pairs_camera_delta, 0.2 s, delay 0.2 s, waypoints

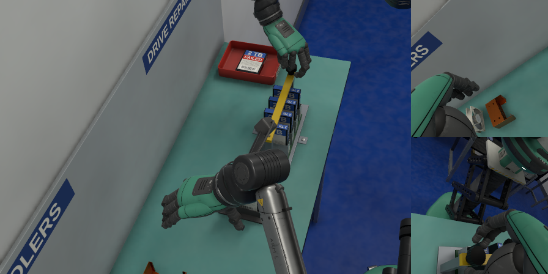R 218 -178 1303, 10 65 75, 67 51 -53, 36, tips 15 21 125, 24 72 125, 6 72 126, -10 41 66, -22 39 60. L 1 139 898, 9 64 76, 94 19 -27, 96, tips 15 12 123, 21 -106 124, 4 -106 125, -13 -107 122, -28 -104 102. Camera 1044, -9 -64 -76

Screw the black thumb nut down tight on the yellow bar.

R: rotation rx=-3.2 ry=-24.0 rz=-28.8 grip=-15 thumb thumb_x=+0 thumb_y=+8 thumb_z=+0 index index_x=+0 index_y=-8 index_z=+0 middle middle_x=+0 middle_y=-8 middle_z=-1 ring ring_x=+0 ring_y=+0 ring_z=-1 little little_x=+0 little_y=+0 little_z=+0 | L: position x=+0 y=+0 z=+0
